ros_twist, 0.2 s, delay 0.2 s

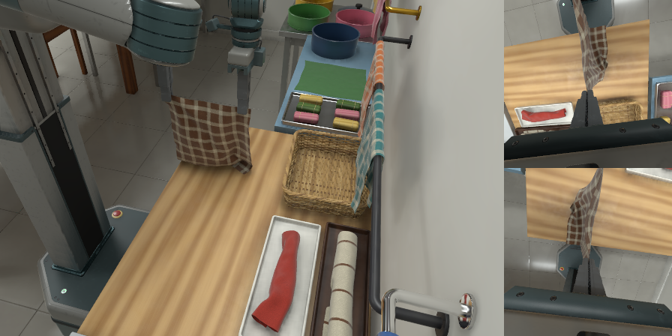R 345 10 1070, 0 -8 -100, 0 -100 8, 2. L 551 11 1071, 0 -8 -100, 0 100 -8, 2. Base. Camera 765 -798 1616, -17 73 -67, 97 25 3

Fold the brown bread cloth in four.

right_twist: {linear: {x: 0.002, y: -0.131, z: -0.098}, angular: {x: -0.19, y: -0.01, z: 0.01}}
right_gripper: {position: 0.000}
left_twist: {linear: {x: -0.003, y: -0.135, z: -0.097}, angular: {x: -0.19, y: 0.03, z: 0.00}}
left_gripper: {position: 0.000}
cmd_vel: {linear: {x: 0.000, y: 0.000}, angular: {z: 0.00}}
